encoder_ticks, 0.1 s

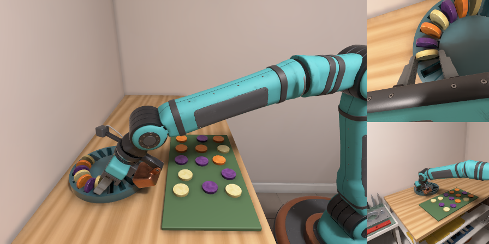R joints -6 17 90 -12 36 -161, 952 72 46, 61 -6 -79, -9 -100 0, 42. Base. Camera 757 516 455, -5 -89 -45, -100 5 1
1975,2243,3070,1909,2462,217,42,0,0,2048

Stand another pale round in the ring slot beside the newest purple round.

1975,2244,3072,1909,2461,217,57,0,0,2048
